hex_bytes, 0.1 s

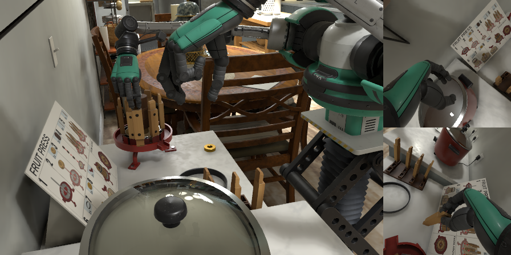R -173 324 890, 1 100 1, 6 1 -100, 4, tips 14 36 125, 24 54 126, 6 57 125, -11 43 56, -22 42 51. L 1 163 482, 0 100 1, 100 0 -4, 33, tips 15 -22 124, 23 -71 126, 6 -71 125, -10 -40 66, -22 -39 59. Base. Camera 591, -1 42 91, 100 3 0

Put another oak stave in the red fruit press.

70577080580B7EC9A0FFF800800800800800800800800800800800800800800800800800800800800800A63800800800800800800800800800800800800800800800800800800
